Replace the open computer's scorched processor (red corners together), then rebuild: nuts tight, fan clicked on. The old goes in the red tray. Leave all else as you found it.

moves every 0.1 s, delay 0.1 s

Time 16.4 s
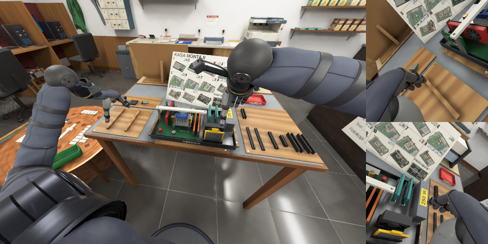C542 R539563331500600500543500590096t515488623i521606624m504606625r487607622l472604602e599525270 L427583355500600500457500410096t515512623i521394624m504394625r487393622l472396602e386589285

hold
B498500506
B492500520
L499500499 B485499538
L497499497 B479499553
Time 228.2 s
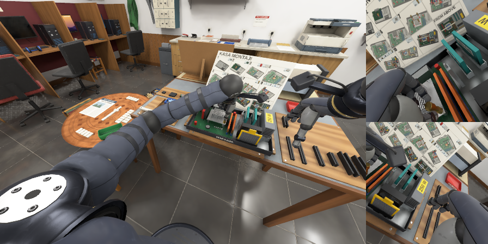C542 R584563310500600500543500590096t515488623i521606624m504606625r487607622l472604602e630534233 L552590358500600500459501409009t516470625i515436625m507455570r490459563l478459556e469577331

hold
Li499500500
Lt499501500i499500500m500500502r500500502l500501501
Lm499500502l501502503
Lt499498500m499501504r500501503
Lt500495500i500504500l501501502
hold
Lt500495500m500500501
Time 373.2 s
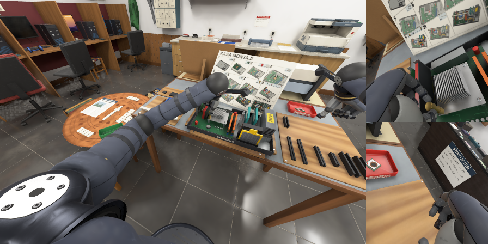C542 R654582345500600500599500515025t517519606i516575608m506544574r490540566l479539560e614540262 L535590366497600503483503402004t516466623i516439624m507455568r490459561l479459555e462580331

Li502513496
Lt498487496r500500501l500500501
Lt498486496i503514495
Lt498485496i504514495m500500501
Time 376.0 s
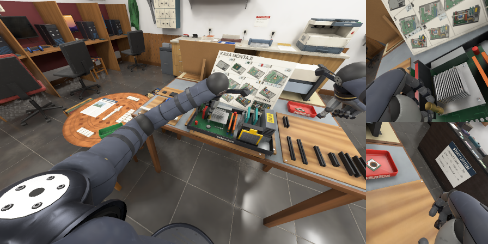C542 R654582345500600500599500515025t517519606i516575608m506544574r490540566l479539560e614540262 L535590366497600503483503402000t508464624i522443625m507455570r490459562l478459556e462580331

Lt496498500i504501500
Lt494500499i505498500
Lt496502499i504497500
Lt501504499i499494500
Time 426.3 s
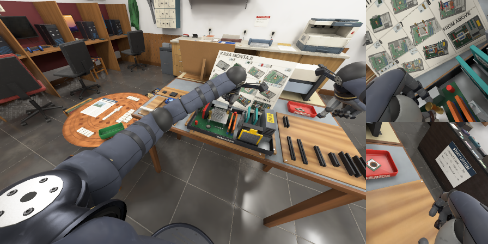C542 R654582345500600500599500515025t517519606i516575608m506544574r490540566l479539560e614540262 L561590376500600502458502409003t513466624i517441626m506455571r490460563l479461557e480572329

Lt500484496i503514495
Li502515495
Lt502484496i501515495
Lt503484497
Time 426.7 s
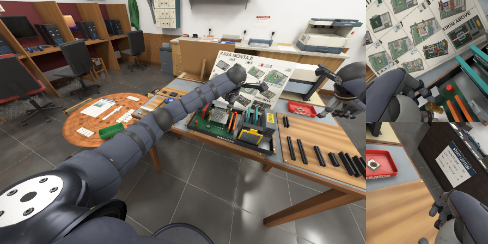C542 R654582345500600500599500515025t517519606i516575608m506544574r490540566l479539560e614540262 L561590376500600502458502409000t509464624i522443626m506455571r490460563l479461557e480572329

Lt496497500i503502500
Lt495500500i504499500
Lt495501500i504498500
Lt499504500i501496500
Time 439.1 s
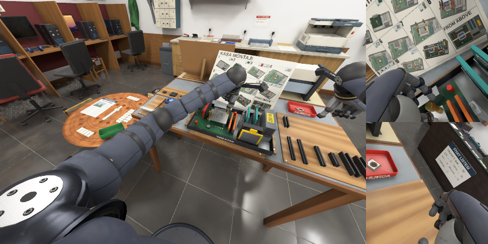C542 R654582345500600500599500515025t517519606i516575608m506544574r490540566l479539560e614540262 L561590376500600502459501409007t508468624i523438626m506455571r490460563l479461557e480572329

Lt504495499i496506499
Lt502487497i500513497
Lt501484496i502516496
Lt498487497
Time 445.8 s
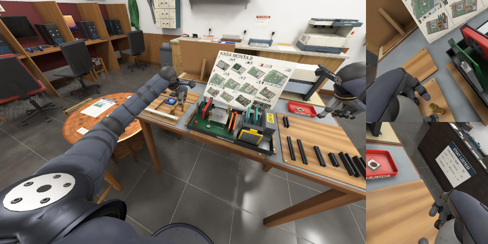C542 R654582345500600500599500515025t517519606i516575608m506544574r490540566l479539560e614540262 L500597393500600500458500409014t515474624i515433625m507456575r490460566l478461560e430581328

L500508499
hold
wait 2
Lt500495500i500504500
hold
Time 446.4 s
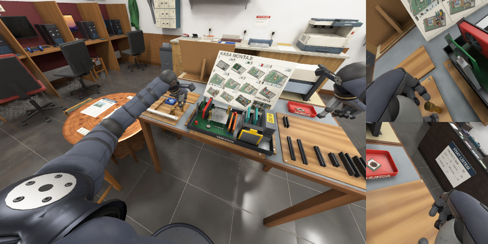C542 R654582345500600500599500515025t517519606i516575608m506544574r490540566l479539560e614540262 L500600393500600500458500409014t515474624i515433625m507456575r490460566l478461560e430583327

Lt500495500i500505500
Lt500496500i501505500
Lt500496500i501505500
Lt500496500i501505500
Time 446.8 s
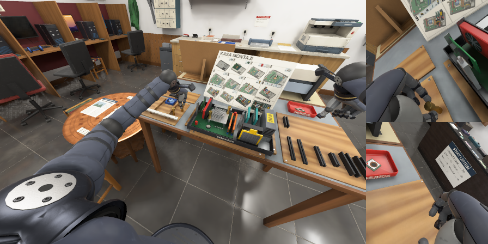C542 R654582345500600500599500515025t517519606i516575608m506544574r490540566l479539560e614540262 L500599393500600500458500409006t515468624i515438625m507456575r490460566l478461560e430583327

Lt500498499i500502499
Lt500494498i500506498m500500498r500500499l501500499
Lt501490496i502510496m500500497r500500497l501500497
Lt501489497i502511497
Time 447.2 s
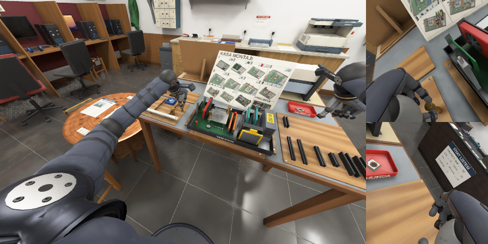C542 R654582345500600500599500515025t517519606i516575608m506544574r490540566l479539560e614540262 L500599393500600500458500409004t515467624i516440625m507456574r490460566l479461560e430583327

L500497500t501489497i502511496m500500497r500500497
L500494500m500500497r500500497l501500497
L500491500m500500497
L500490500m500500497r500500497
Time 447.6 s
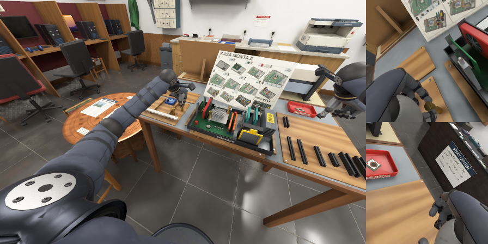C542 R654582345500600500599500515025t517519606i516575608m506544574r490540566l479539560e614540262 L500598393500600500458500409003t515467624i516441625m507456570r490460562l479461556e430582327

L500492500m500500497r500500497l500500498
hold
Li501510497m500500497r500499497l500499498
hold
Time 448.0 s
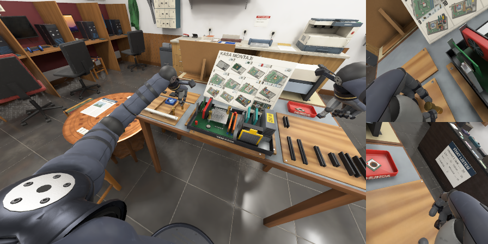C542 R654582345500600500599500515025t517519606i516575608m506544574r490540566l479539560e614540262 L500595393500600500458500409003t515467624i516441625m507456567r490460559l479461553e431581328

hold
L502485499m500499497r499499499l500499499
L506470498500499501500
L515459497500497501500
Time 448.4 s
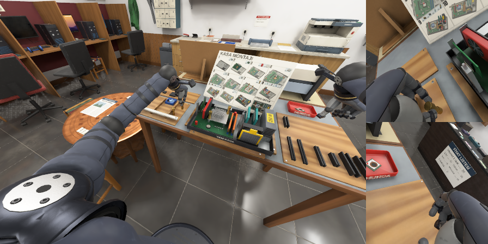C542 R654582345500600500599500515025t517519606i516575608m506544574r490540566l479539560e614540262 L500593393500600499458500409003t515466624i516440625m507456564r490459557l479460552e431580328

L525456495500495500500r500498499l500499499
L536459493500494500500
L543466491500493501500
L549476490500491501500
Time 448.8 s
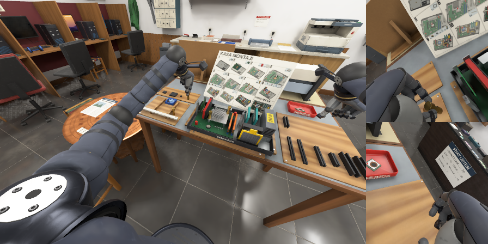C542 R654582345500600500599500515025t517519606i516575608m506544574r490540566l479539560e614540262 L510576391500600499464499407003t515466624i516440625m507455563r490457556l478458551e444571334

L552486490500491500500e546481502
L552502490500491500500
L548516490501491500500
L537531492501493500500
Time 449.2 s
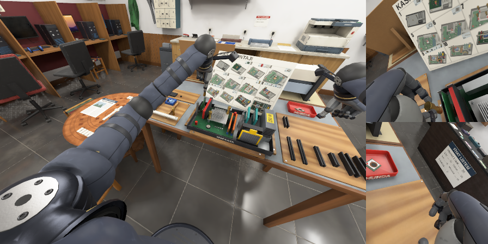C542 R654582345500600500599500515025t517519606i516575608m506544574r490540566l479539560e614540262 L532570387499600499476499403003t515466624i516440625m507455563r490457556l478458551e464564335

L523539495500496500500
L510536498
L503525500
L500512500
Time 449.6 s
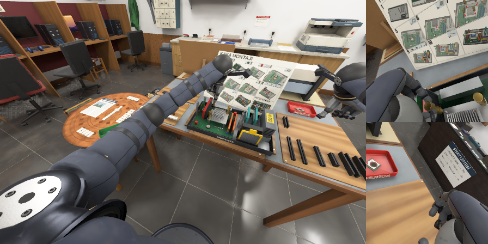C542 R654582345500600500599500515025t517519606i516575608m506544574r490540566l479539560e614540262 L543585385499600499483499401003t515466624i516440625m507455563r490457556l478458551e472570332

hold
hold
L500502499502500500500
L500505498503500500500
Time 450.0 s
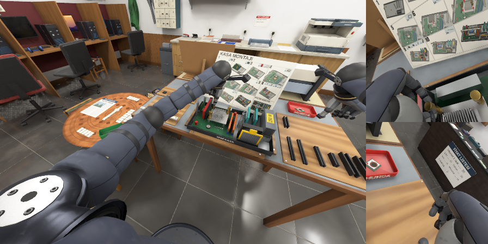C542 R654582345500600500599500515025t517519606i516575608m506544574r490540566l479539560e614540262 L543588385499600499483499401003t515466624i516440625m507455563r490457556l478458551e471572332

L500507499
L500506500
hold
hold
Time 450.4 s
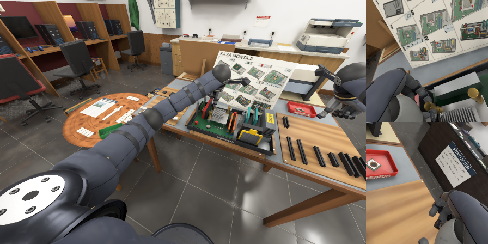C542 R654582345500600500599500515025t517519606i516575608m506544574r490540566l479539560e614540262 L543590385499600502483501401003t515466624i516440625m507455563r490457556l478458551e470574332

Lm500500501
Lt500500499i500500499m500500502r500500501l500500501
Lt500505500i500495500r500501502l500501502
Lm500500503r500501503
L500500500t501503500l501501502
Li499499500m500500502r500500502l501500502
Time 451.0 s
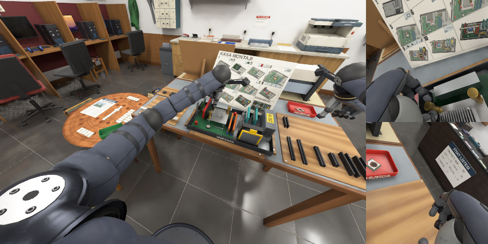C542 R654582345500600500599500515025t517519606i516575608m506544574r490540566l479539560e614540262 L543590385499600502483501401009t515470624i516437625m507455565r490458558l478459552e470574332

Lm500500502r500500502
Lt501497500i500503500
Lt500491499i501509499l500500501
Lt500485497i502515497m500500501r500500501
Lt498486497i503515496
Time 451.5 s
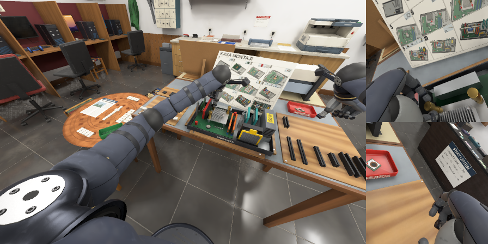C542 R654582345500600500599500515025t517519606i516575608m506544574r490540566l479539560e614540262 L543590385499600502483501401006t516468624i515438625m507455567r490458560l479459554e470574332

hold
Lt498487496i503514495m500500501
Lt498486496
Li502514495
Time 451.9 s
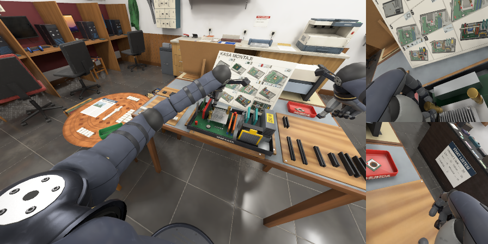C542 R654582345500600500599500515025t517519606i516575608m506544574r490540566l479539560e614540262 L543590385499600502483501401003t515466624i517441626m507455568r490458561l478459555e470574332

Lt499485496i503514495l501500501
Lt499484496
Li503515495r500500501
Lt501484496
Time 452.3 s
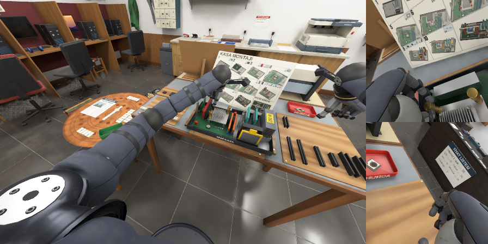C542 R654582345500600500599500515025t517519606i516575608m506544574r490540566l479539560e614540262 L543590385499600502483501401001t511465624i521442625m507455569r490458561l479459556e470574332

Lt496497500i503503500
Lt496499500i503499500
Lt495501500i504497500
Lt497502500i502496500
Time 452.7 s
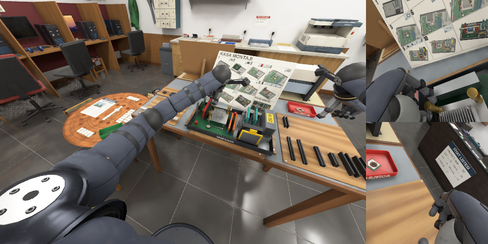C542 R654582345500600500599500515025t517519606i516575608m506544574r490540566l479539560e614540262 L543590385499600502483501401000t505464625i526444625m507455569r490458562l479459556e470574332

Lt503505500i497494500
Lt509507500i491494500
Lt513506500i488495500
Lt510502499i491499500
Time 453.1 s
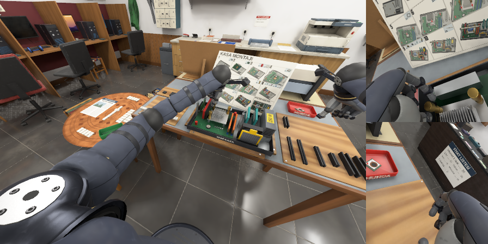C542 R654582345500600500599500515025t517519606i516575608m506544574r490540566l479539560e614540262 L543590385499600502483501401005t506467624i524438625m507455569r490458562l479459556e470574332

Lt506495498i496505499
Lt502487497i500513497
Lt501485497i502515497
Lt498487497i502514496
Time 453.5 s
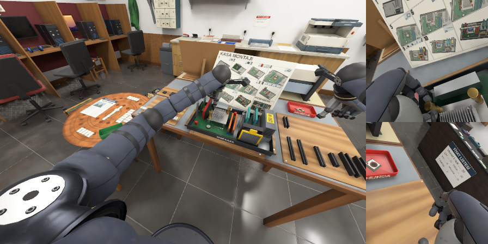C542 R654582345500600500599500515025t517519606i516575608m506544574r490540566l479539560e614540262 L543590385499600502483501401004t516467623i516440625m507455569r490458562l479459556e470574332

hold
Lt498487496i503514495
Lt498486496i504514495
Lt498485496
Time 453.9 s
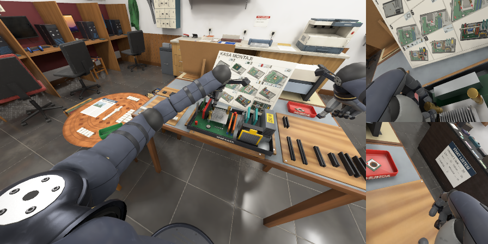C542 R654582345500600500599500515025t517519606i516575608m506544574r490540566l479539560e614540262 L543590385499600502483501401003t515466624i516441625m507455569r490458562l479459556e470574332

Lt498484496i503514495
Li502515495
Lt501484497
hold
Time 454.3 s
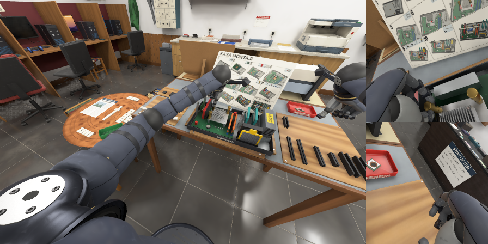C542 R654582345500600500599500515025t517519606i516575608m506544574r490540566l479539560e614540262 L543590385499600502483501401001t509464624i521442625m507455569r490458562l479459556e470574332

Lt497498500i503501500
Lt495501499i505498500
hold
Lt500504500i500495500
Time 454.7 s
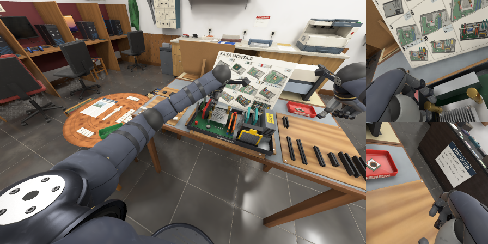C542 R654582345500600500599500515025t517519606i516575608m506544574r490540566l479539560e614540262 L543590385499600502483501401000t505463624i526444625m507455569r490458562l479459556e470574332

Lt507506500i494494500
Lt512506500i489494500
Lt512504500i489496500
Lt508498499i494502499
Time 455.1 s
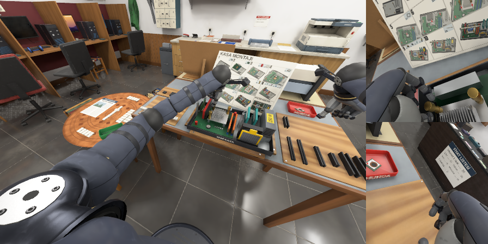C542 R654582345500600500599500515025t517519606i516575608m506544574r490540566l479539560e614540262 L543590385499600502483501401007t509468624i522437625m507455569r490458562l479459556e470574332

Lt503491498i499510498
Lt501485497i502515497
Lt497486497i502514497
hold
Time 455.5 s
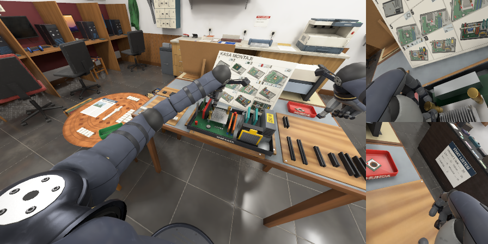C542 R654582345500600500599500515025t517519606i516575608m506544574r490540566l479539560e614540262 L543590385499600502483501401004t516466624i516440625m507455569r490458562l479459556e470574332

Li502514495
Lt498486496i503514495
hold
Lt498485496i503514495
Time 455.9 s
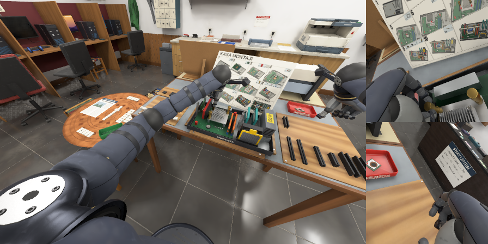C542 R654582345500600500599500515025t517519606i516575608m506544574r490540566l479539560e614540262 L543590385499600502483502401003t514466624i517441626m507455569r490458562l479459556e470574332

Lt499484496i503514495
Lt500484496i503515495
Lt501484496
Lt496497500i502502500
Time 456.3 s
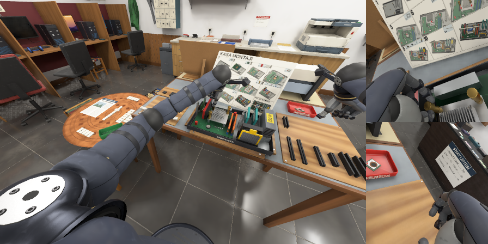C542 R654582345500600500599500515025t517519606i516575608m506544574r490540566l479539560e614540262 L543590385499600502483501401000t509464624i523443625m507455569r490458562l479459556e470574332

Lt495500500i503498500
Lt495501500i504497500
Lt499503500i502496500
Lt504506500i496494500
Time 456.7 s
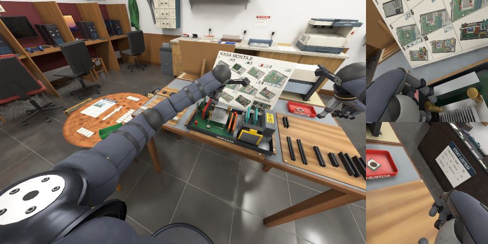C542 R654582345500600500599500515025t517519606i516575608m506544574r490540566l479539560e614540262 L543590385499600502483501401000t503464624i527443625m507455569r490458562l479459556e470574332

Lt510507500i490494500
Lt512505500i488495500
Lt510500499i492500500
Lt505493498i497507499
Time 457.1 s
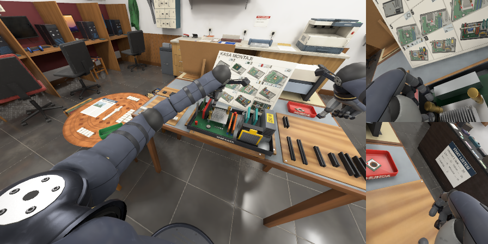C542 R654582345500600500599500515025t517519606i516575608m506544574r490540566l479539560e614540262 L543590385499600502483501401009t511470624i519437625m507455569r490458562l479459556e470574332

Lt502487497i501514497
Lt501485496i502515496
Lt498487497
Li503513496
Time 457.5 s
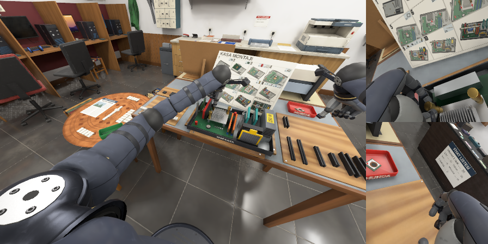C542 R654582345500600500599500515025t517519606i516575608m506544574r490540566l479539560e614540262 L543590385499600502483501401003t516466624i516441625m507455569r490458562l479459556e470574332

Lt497486496i503514495
Li504514495
Lt498485496
Lt499484496i503514495
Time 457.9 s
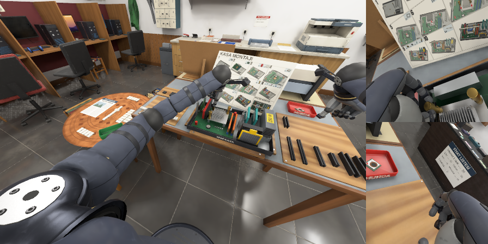C542 R654582345500600500599500515025t517519606i516575608m506544574r490540566l479539560e614540262 L543590385499600502483501401002t512466624i519441625m507455569r490458562l479459556e470574332

Li502514496
Lt502484497i501515496
hold
Lt496499500i502500500
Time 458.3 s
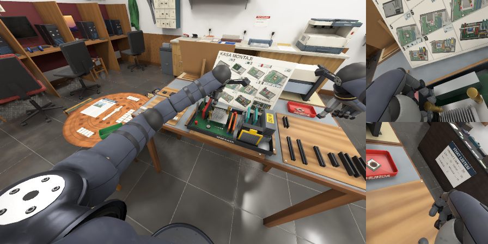C542 R654582345500600500599500515025t517519606i516575608m506544574r490540566l479539560e614540262 L543590385499600502483501401000t507463624i524445626m507455569r490458562l479459556e470574332

Lt495501500i504497500
Lt496503500i503496500
Lt502505500i499494500
Lt508507500i492493500
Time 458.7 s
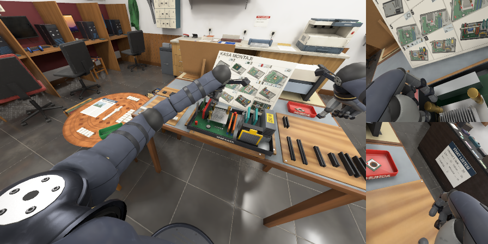C542 R654582345500600500599500515025t517519606i516575608m506544574r490540566l479539560e614540262 L543590385499600502483501401001t502464624i528442626m507455569r490458562l479459556e470574331

Lt513506500i489494500
Lt511502499i490498499
Lt507496499i495504499
Lt503489498i500511498
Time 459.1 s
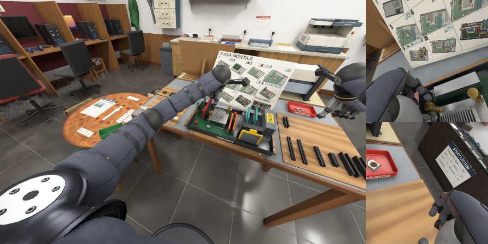C542 R654582345500600500599500515025t517519606i516575608m506544574r490540566l479539560e614540262 L543590385499600502483501401008t516469624i516437625m507455569r490458562l479459556e470574332

Lt501485497i502515497
Lt497487496i502514496
Lt497487496
Li503514495
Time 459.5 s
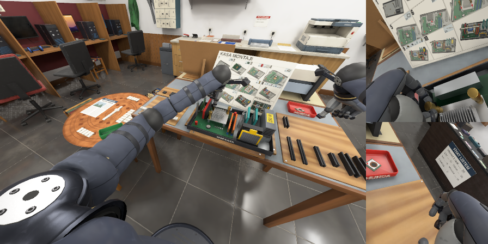C542 R654582345500600500599500515025t517519606i516575608m506544574r490540566l479539560e614540262 L543590385499600502483501401003t515466624i516440625m507455569r490458562l479459556e470574332

Lt498486496
Lt498485496i504514495
Lt499484496
Li503514495
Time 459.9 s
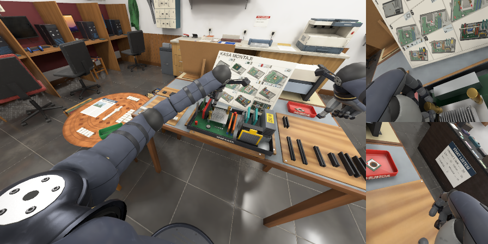C542 R654582345500600500599500515025t517519606i516575608m506544574r490540566l479539560e614540262 L544590385499600502483501401002t512465624i519441625m507455569r490458562l479459556e470574332

Lt501484496i502515495
hold
Lt496497500i503502500
Lt495500500i504498500
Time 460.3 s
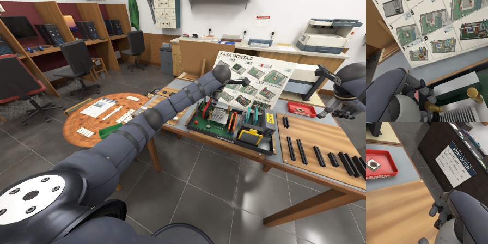C542 R654582345500600500599500515025t517519606i516575608m506544574r490540566l479539560e614540262 L543590385499600502483501401000t507463624i525445625m507455569r490458562l479459556e470574332

Lt496501500i504497500
Lt499503500i500495500
Lt505506500i494493500
Lt511507500i489493500
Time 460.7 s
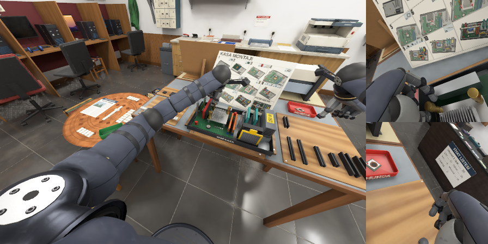C542 R654582345500600500599500515025t517519606i516575608m506544574r490540566l479539560e614540262 L543590385499600502483501401002t503465624i527441625m507455569r490458562l479459556e470574331

Lt513505499i489496500
Lt509500499i494501500
Lt504492498i498509499
Lt501486497i501515497
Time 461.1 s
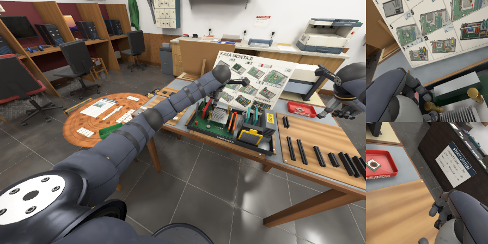C542 R654582345500600500599500515025t517519606i516575608m506544574r490540566l479539560e614540262 L543590385499600502483501401008t516469624i516437625m507455569r490458562l479459556e470574332

Lt498486497i502515496
hold
Lt498487497
Lt498486496i503514495
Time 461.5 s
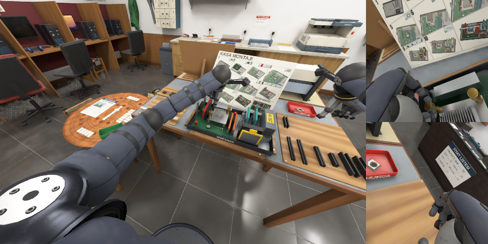C542 R654582345500600500599500515025t517519606i516575608m506544574r490540566l479539560e614540262 L543590385499600502483501401003t515466624i516441625m507455569r490458562l479459556e470574332

Lt498486496i504514495
Lt498485496
Lt499484496i503515495
hold
